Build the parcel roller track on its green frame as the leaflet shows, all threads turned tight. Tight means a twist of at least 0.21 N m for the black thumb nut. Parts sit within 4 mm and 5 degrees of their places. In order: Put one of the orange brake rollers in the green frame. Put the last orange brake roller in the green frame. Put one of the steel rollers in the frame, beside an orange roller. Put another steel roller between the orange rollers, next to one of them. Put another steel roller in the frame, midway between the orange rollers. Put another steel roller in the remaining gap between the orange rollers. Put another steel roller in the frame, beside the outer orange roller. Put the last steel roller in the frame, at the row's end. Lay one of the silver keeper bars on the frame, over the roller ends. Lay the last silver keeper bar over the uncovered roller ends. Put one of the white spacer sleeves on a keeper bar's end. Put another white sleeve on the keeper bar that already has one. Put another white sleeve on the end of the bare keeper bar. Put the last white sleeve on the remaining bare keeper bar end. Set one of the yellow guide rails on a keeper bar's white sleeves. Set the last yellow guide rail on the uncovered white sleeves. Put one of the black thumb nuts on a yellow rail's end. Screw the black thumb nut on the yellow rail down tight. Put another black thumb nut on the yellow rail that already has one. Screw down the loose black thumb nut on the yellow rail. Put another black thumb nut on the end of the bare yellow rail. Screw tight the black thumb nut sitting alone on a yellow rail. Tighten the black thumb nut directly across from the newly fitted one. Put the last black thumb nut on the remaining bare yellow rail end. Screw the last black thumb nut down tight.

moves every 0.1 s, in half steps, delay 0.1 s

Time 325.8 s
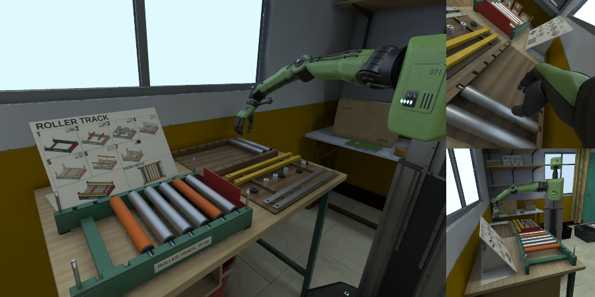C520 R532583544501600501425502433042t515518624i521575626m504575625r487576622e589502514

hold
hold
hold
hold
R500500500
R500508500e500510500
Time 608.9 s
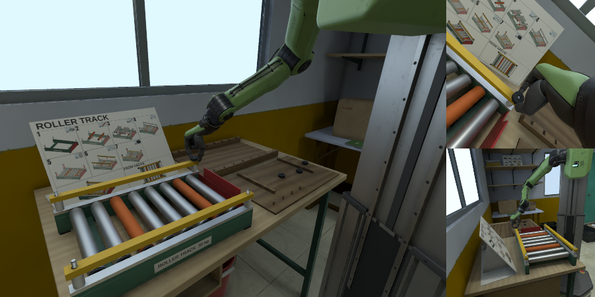C520 R477581443499600501424498565011t510527624i515562625m507543566r490541558e556494446

R497498499500540500500t513535486i506471486m500501498r500501498
R497498499500540500500t514533487i505472487
R497498499500538500500t514532488i504473488m500501499r500501499
R497498499500538500500t515530489i504475490
R497498499500536500500i503476490
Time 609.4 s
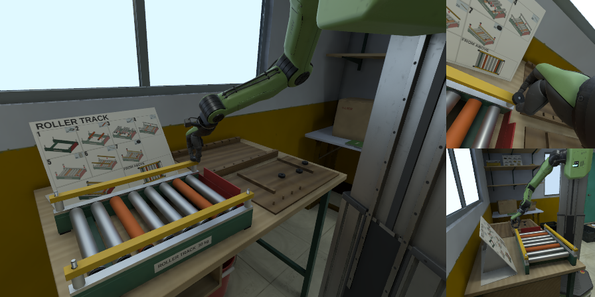C520 R477581443499600501452499587011t508527624i517562625m507545563r490543556e554502440

R497498499500530500500t517529490
Rt518528490i503477491
R497498499500506500500t518527490i503478491
Rt517527491i501479492
Rt517528490i501477490
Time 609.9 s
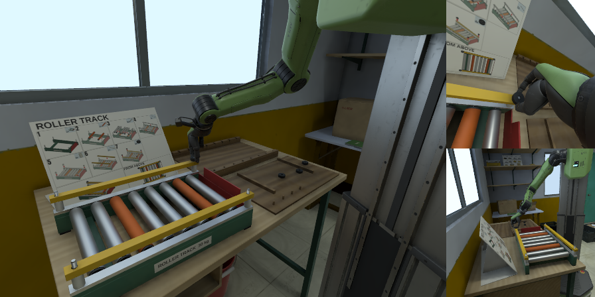C520 R477581443500600501470499595012t510527624i519562625m507545563r490543555e552507436

R496500500t513523493i502481493
Rt504508498i501493498
Rt499499500i499501500
Rt499498500i500502500
Rt501498500i500503500
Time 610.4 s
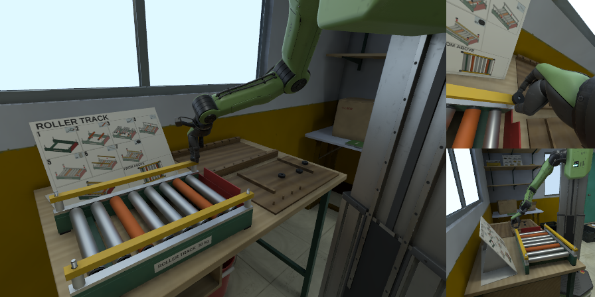C520 R477581443500600501470499595014t509525624i518563625m507545563r490543555e552507436

Rt501497500i500504500
Rt504497500i499505500m500499505r500498504
Rt504499500i498504500m500499506r500499505
Rt504501500i498503500m500500506r500500506
Rm499500506r500499506
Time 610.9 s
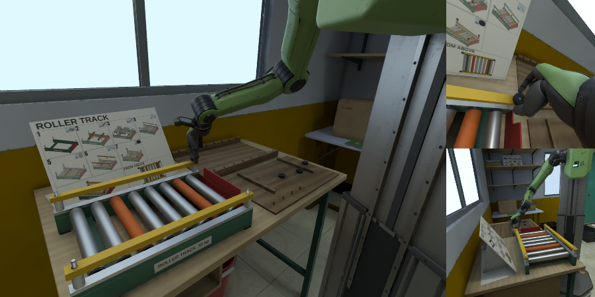C520 R476581443499600501471499596021t512521624i517569625m507544567r490541559e552507436

Ri499501500m499499505
Rt501501500m500500502r500499503
Rm500500502
Rr500500501
R504500498500492500500
R506500499500484500500
